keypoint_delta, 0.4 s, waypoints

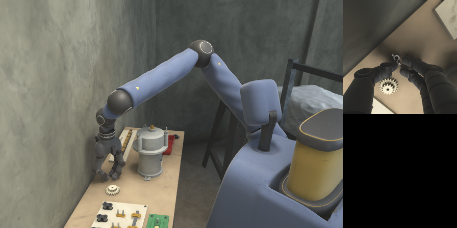R -231 669 944, 0 100 1, 75 0 66, 6, tips 0 -16 176, 15 13 178, -15 10 177. Base. Camera 695, 1 38 93, 100 -4 0

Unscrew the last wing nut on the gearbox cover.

R500499500480500482519500516t500488501i500513500m500515502 B500500500
